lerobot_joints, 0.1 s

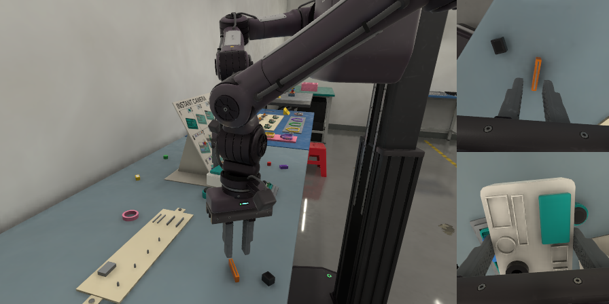R joints 83 -6 -111 86 -69 -5 -62, 356 98 97, 0 0 -100, 90 -43 0, 91. L joints 76 79 -113 109 -55 -14 45, 340 383 56, 0 0 -100, 95 33 0, 24. Torso joints 778. Base. Camera 350 836 391, 2 -95 -31, -100 -3 3
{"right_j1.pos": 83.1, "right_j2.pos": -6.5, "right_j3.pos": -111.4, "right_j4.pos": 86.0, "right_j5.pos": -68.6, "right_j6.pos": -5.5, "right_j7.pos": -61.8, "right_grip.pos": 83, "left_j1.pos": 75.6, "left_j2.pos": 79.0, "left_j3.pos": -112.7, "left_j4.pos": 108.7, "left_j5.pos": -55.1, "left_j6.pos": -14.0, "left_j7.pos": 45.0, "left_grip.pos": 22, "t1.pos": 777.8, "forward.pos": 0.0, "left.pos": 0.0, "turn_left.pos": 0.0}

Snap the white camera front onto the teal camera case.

{"right_j1.pos": 87.7, "right_j2.pos": 0.3, "right_j3.pos": -113.1, "right_j4.pos": 93.8, "right_j5.pos": -66.8, "right_j6.pos": -3.7, "right_j7.pos": -68.8, "right_grip.pos": 74, "left_j1.pos": 75.9, "left_j2.pos": 79.3, "left_j3.pos": -112.6, "left_j4.pos": 109.0, "left_j5.pos": -55.4, "left_j6.pos": -13.9, "left_j7.pos": 45.0, "left_grip.pos": 22, "t1.pos": 775.3, "forward.pos": 0.0, "left.pos": 0.0, "turn_left.pos": 0.0}
